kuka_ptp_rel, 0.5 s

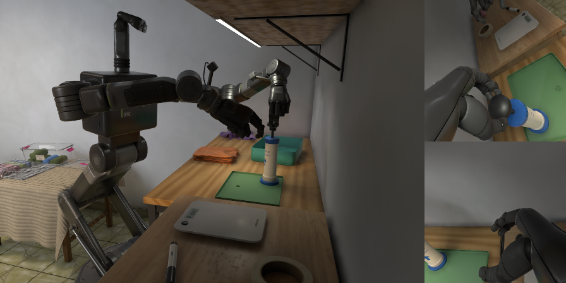R joints 97 34 -83 71 -79 46 -139, 656 -71 264, -8 67 -74, 99 12 0, 64, tips 15 7 125, 24 86 126, 6 86 125, -10 40 66, -21 39 60. L joints 86 31 -48 59 88 -89 -40, 624 209 247, 1 -1 -100, -44 90 -1, 36, tips 14 -20 124, 24 -71 125, 5 -71 125, -10 -43 56, -22 -42 51. Torso joints 246. Base. Camera 1054 -819 437, -55 80 -24, 82 57 1

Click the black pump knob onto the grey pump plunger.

R: PTP_REL {A1 -0.01, A2 0.06, A3 -0.02, A4 0.11, A5 -0.03, A6 -0.04, A7 0.06}
R: GRIP(64.1)
L: PTP_REL {A1 1.13, A2 -0.37, A3 -0.13, A4 -0.63, A5 -0.07, A6 -1.07, A7 0.32}
L: GRIP(20.6)
